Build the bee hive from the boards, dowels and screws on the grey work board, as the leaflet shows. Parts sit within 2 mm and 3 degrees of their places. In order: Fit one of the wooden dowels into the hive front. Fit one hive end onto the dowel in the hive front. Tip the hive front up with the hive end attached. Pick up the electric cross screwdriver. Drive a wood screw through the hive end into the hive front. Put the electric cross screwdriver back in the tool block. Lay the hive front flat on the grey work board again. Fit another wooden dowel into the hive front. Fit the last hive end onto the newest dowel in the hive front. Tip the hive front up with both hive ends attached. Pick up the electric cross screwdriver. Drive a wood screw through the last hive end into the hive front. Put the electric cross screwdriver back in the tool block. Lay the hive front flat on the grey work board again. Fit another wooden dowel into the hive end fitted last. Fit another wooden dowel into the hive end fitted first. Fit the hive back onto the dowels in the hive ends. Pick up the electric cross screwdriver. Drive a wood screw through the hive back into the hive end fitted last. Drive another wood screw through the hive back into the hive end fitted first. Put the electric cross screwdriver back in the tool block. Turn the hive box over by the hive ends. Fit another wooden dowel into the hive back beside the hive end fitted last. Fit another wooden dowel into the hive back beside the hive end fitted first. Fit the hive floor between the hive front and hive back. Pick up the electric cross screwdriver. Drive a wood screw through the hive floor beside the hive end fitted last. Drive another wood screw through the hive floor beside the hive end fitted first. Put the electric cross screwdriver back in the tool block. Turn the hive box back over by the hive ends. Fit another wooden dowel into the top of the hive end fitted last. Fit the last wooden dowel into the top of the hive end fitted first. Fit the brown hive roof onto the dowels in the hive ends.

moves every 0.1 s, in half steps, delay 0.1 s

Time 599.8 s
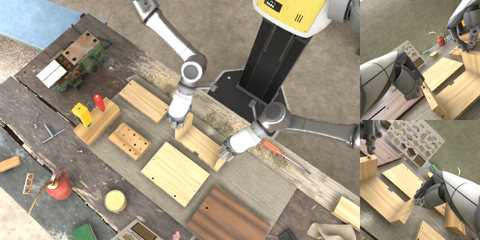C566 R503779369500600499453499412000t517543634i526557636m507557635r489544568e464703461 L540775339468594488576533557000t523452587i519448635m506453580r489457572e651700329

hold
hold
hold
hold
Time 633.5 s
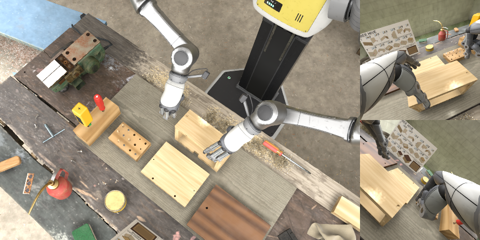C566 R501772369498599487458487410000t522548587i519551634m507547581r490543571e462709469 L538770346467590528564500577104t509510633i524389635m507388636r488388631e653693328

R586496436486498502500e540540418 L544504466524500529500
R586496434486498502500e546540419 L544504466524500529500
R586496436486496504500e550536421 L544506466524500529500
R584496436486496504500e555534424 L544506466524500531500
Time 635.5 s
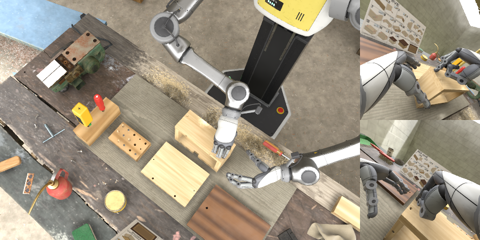C566 R541778337495594465463466413000t522548587i518552635m507547581r490543571e488729437 L557788331427533560564499577104t509510633i524389635m507388636r488388631e684745354

R461452537i500499500e458464530
R437468561e443474558
R421486573i500501501e438482579
R415494574e439482589
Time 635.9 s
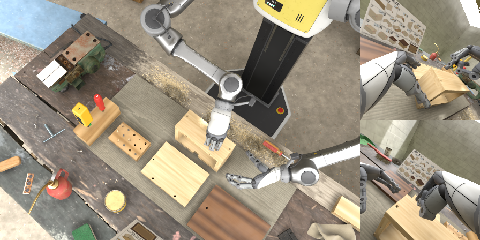C566 R530771346495594466463467413000t522548587i519551634m507547581r490543571e475722449 L557787331428533560564499577104t509510633i524389635m507388636r488388631e685745354

R414496570e444478592
R414496570e450474593
R420500569e458476592
R428506564e469482585
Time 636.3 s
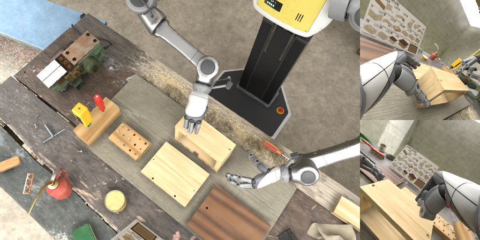C566 R514770359496594466463467413000t522548587i519551634m507547581r490543571e467718464 L557788331428533560564499577104t509510633i524389635m507388636r488388631e684745354

R447518545e482494561
R477528521
R497532504
R500526500
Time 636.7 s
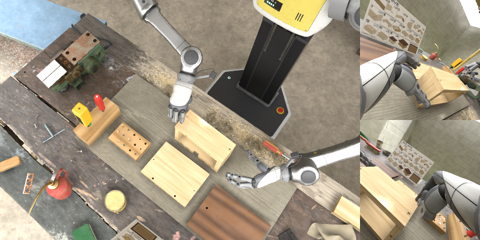C566 R503775368496594466463467413000t522548587i519551634m507547581r490543571e463719477 L557787331428533560564499577104t509510633i524389635m507388636r488388631e684745354

R502522502
R502522502
R502528502
R500534502
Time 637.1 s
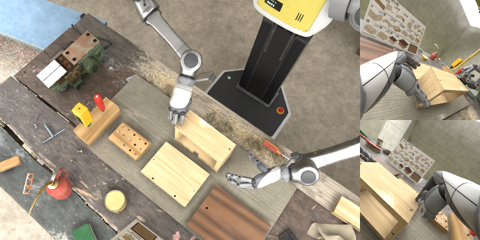C566 R503778368495594465463466413000t522548587i519551634m507547581r490543571e463721478 L557787331428533560564499577104t509510633i524389635m507388636r488388631e684745354

R500536502i499502501
R500534500
R498518500e501498492
R498492500i500499500e495480491
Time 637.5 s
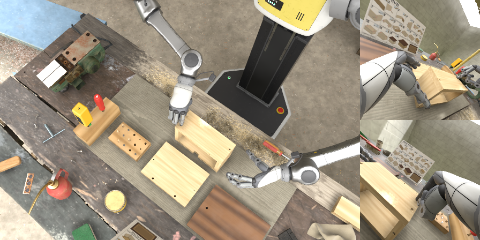C566 R503778368495593464463465414000t522548587i518554635m507547581r490543571e463721478 L557787331427533560564499577104t509510633i524389635m507388636r488388631e684745354

R482466500506502497500e488462500
R456446504506502499500e481442511
R431446511508504499500e479428521
R409460514510506499500e481430527
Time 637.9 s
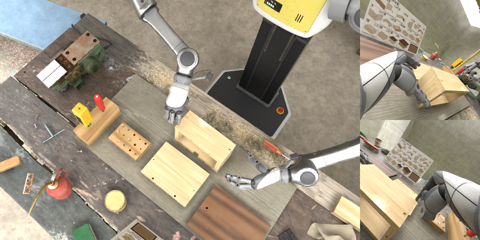C566 R498773368496595468462469413000t522548587i519551634m507547581r490543571e461714479 L556788330428533561564499577104t509510633i524389635m507388636r488388631e684745354

R396468510510506497500e486436528
R394472508512506496500e489442524
R394470508512506498500e492438515
R394470510510506499500
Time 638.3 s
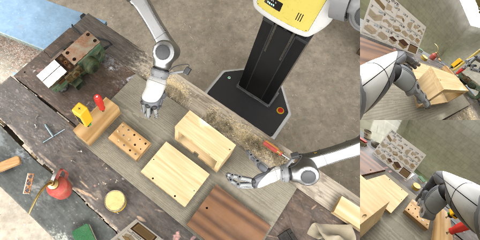C566 R474765371497597477457478412000t522548587i519551634m507547581r490543571e457697486 L556788331428533560564499577104t509510633i524389635m507388636r488388631e684745354

R394468510510506499500
R397470512512508498500
R396470510512508498500
R394472510512506498500e504448483
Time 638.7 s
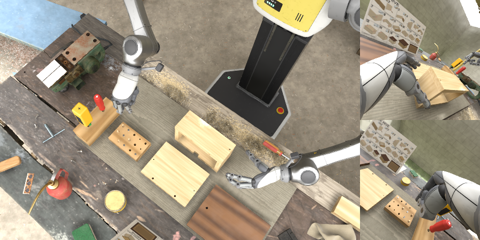C566 R451759373498599485453486413000t522548587i519551634m507547581r490543571e457685488 L557787331428533560564499577104t509510633i524389635m507388636r488388631e685745354

R396470510510506499500e507448473
R396468510510508499500e508456467
R396470510512508500500e509468461
R396470510512506500500
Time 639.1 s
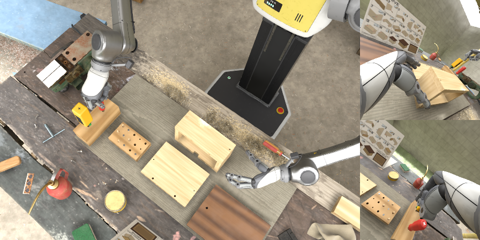C566 R430754374499600492449493414000t522548587i519551634m507547581r490543571e458677484 L556788331428533560564499577104t509510633i524389635m507388636r488388631e685745354

R414476507510506499500
R444482505506504499500
R474490503504502501500
R492496503
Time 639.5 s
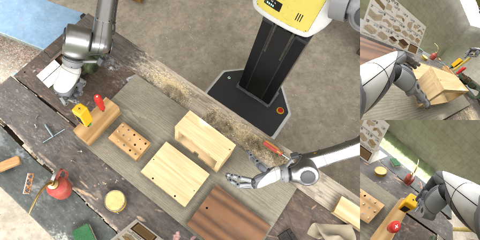C566 R411749376501600499446500416000t522548587i519551634m507547581r490543571e460674477 L556788331428533560564499577104t509510633i524389635m507388636r488388631e685745354

hold
hold
hold
hold
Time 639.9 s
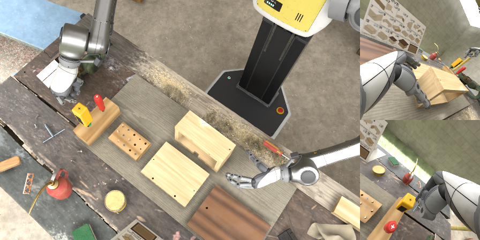C566 R411749376500600500446500416000t522548587i519551634m507547581r490543571e460674476 L557787331428533560564499577104t509510633i524389635m507388636r488388631e685745354

R503498504
R501498506 L499498504
hold
L500500502
hold
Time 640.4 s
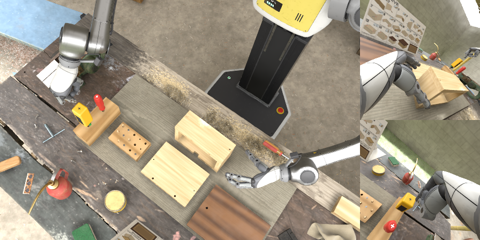C566 R410749376500600500446500416000t522548587i519551634m507547581r490543571e460674477 L556788331428533560564499577104t509510633i524389635m507388636r488388631e684745354

hold
hold
Rt499501507i499510503m500500504
Rt496494529i499525505m499504523
Rt491470545i501546503m498526545
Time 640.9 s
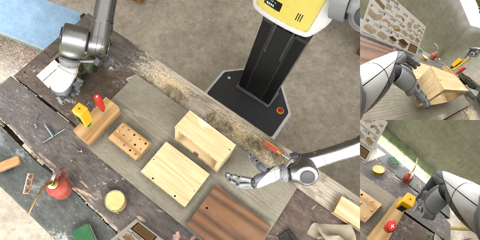C566 R410749376500600500446500416000t522548597i518561637m507547588r490543571e460674477 L556788331428533560564499577104t509510633i524389635m507388636r488388631e684745354

Rt488445538i505544500m500551547
Rt490451518i506535496m501560530
Rt495469501i506521496m502537510
Rt498489497m501520501
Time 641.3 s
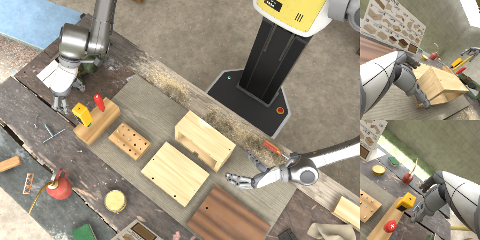C566 R410749376500600500446500416090t510497635i523604637m506601636r490543571e459674477 L556788331428533560564499577104t509510633i524389635m507388636r488388631e684745354

hold
Rt500502500i501501500m500498500
Rt501507501i501496500m500491500
Rt502510501i500493500m500489500
